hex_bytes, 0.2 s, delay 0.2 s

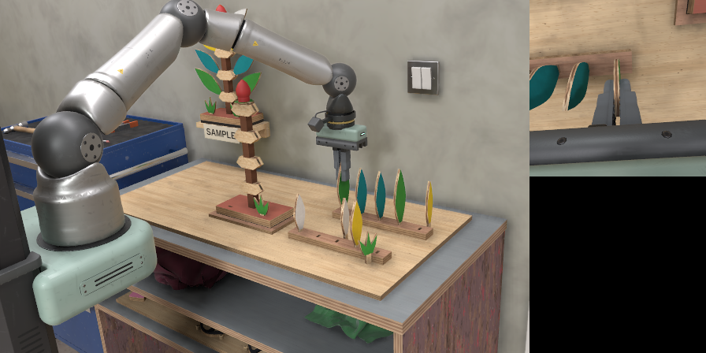R 146 474 1306, 0 100 0, -76 0 64, 4. Base. Camera 593, -3 33 94, 100 8 0

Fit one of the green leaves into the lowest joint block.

80E8036F37F7829838FFF800800800
